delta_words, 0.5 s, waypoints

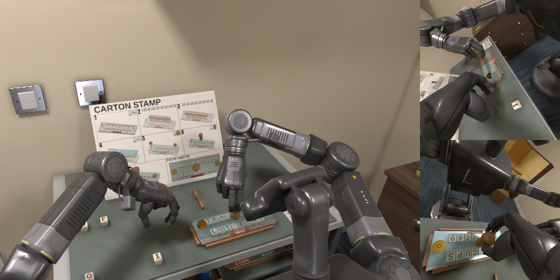R 95 622 694, 3 100 0, -16 0 -99, 28, tips 15 25 124, 24 68 125, 6 68 125, -10 42 56, -22 42 51. L -106 613 599, 0 100 0, -89 0 -45, 33, tips 15 -23 124, 24 -71 126, 7 -71 126, -10 -41 65, -21 -39 59. Base. Camera 723, 2 52 85, 100 -4 0

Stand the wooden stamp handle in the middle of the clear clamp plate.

R right 1 up 1 near 1 cw 46 tipleft 2 close 15t503524492i498487497m500489497r500500500l501499501 L right 0 close 1t500500500i500500500m500500500r500500500l500500500 B500500500
